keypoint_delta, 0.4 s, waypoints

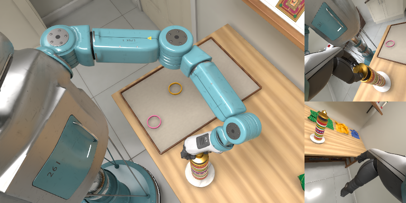R -98 814 -210, 0 100 0, 97 0 -24, 96, tips 15 -12 123, 21 106 124, 4 106 125. L 6 864 275, 0 100 0, 100 0 7, 24, tips 17 -26 124, 21 -66 125, 4 -64 125. Base. Camera 1119, -14 87 47, 99 15 0

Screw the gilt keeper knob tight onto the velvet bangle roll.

R500500500 L500498500500500519501500481t500500500i500498500m500498500
